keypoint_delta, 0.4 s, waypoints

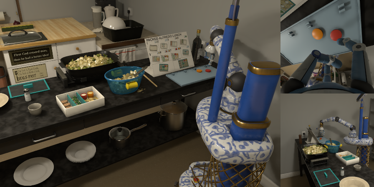R 550 768 1860, -12 99 4, 91 13 -39, 53, tips 0 29 102, 33 19 147, -33 19 147. Base. Camera 1690, 1 50 87, 100 -2 0

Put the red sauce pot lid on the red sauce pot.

R505527506526499538483501493t500500500i500500500m500500500
